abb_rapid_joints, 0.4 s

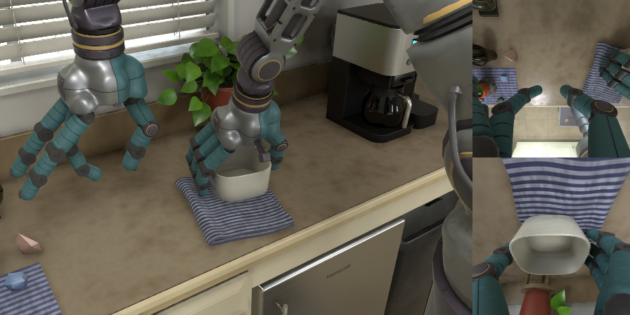R joints -35 58 -15 103 -60 21 4, 720 70 954, 35 -8 -93, 22 98 0, 168, tips 0 -100 231, 37 97 235, 0 97 234, -37 96 234. L joints -6 32 -26 102 -7 38 79, 685 386 1089, 9 0 -100, 0 -100 0, 43, tips 0 37 232, 37 -164 206, 0 -35 235, -37 -164 206. Torso joints 223. Camera -123 630 1572, 72 -48 -50, -55 -84 1
T_ROB_R: MoveAbsJ [-35.3,58.4,-14.9,103.3,-60.0,21.3,4.2], vmax, fine, tool0;
T_ROB_R: g_MoveTo 168.1;
T_ROB_R: Set_thumb [0.0,-99.9,231.4];
T_ROB_R: Set_index [36.8,96.8,234.7];
T_ROB_R: Set_middle [0.0,96.5,234.1];
T_ROB_R: Set_ring [-36.8,96.0,234.4];
T_ROB_L: MoveAbsJ [-5.7,32.2,-25.7,101.5,-7.3,38.2,78.9], vmax, fine, tool0;
T_ROB_L: g_MoveTo 43.2;
T_ROB_L: Set_thumb [0.0,36.9,231.9];
T_ROB_L: Set_index [36.8,-164.0,206.3];
T_ROB_L: Set_middle [0.0,-34.6,234.5];
T_ROB_L: Set_ring [-36.8,-164.0,206.3];
Set_torso [222.6];

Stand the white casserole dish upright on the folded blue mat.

T_ROB_R: MoveAbsJ [-35.5,57.7,-14.7,103.8,-59.9,21.7,4.0], vmax, fine, tool0;
T_ROB_R: g_MoveTo 169.1;
T_ROB_R: Set_thumb [0.0,-100.5,231.2];
T_ROB_R: Set_index [36.9,97.9,234.5];
T_ROB_R: Set_middle [0.0,97.1,234.0];
T_ROB_R: Set_ring [-36.9,96.5,234.3];
T_ROB_L: g_MoveTo 44.0;
T_ROB_L: Set_thumb [0.0,38.1,232.0];
T_ROB_L: Set_index [36.9,-164.1,206.3];
T_ROB_L: Set_middle [0.0,-34.5,234.6];
T_ROB_L: Set_ring [-36.9,-164.1,206.2];
